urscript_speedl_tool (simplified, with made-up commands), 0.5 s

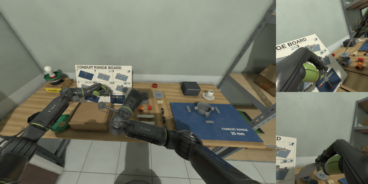R -28 394 425, 3 55 83, 56 -70 44, 0, tips 17 42 124, 25 49 125, 5 40 121, -10 43 56, -22 42 51. L -206 464 496, 65 74 16, -50 58 -65, 0, tips 15 -41 125, 24 -50 125, 7 -50 126, -10 -41 61, -21 -40 55. Base. Camera 1431, 0 67 74, 100 0 0

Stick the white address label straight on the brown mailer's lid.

right: speedl(in_tool([0.004, -0.003, -0.001, 0.00, 0.00, 0.00]), a=5)
right: rq_move(255)
right: set_thumb([0.000, 0.000, 0.000])
right: set_index([0.000, 0.000, 0.000])
right: set_middle([0.000, 0.000, 0.000])
right: set_ring([0.000, 0.000, 0.000])
right: set_little([0.000, 0.000, 0.000])
left: speedl(in_tool([-0.002, 0.003, -0.003, 0.00, 0.00, 0.00]), a=5)
left: rq_move(255)
left: set_thumb([0.000, 0.000, 0.000])
left: set_index([0.000, 0.000, 0.000])
left: set_middle([0.000, 0.000, 0.000])
left: set_ring([0.000, 0.000, 0.000])
left: set_little([0.000, 0.000, 0.000])
set_base([-0.076, 0.207, 0.004])
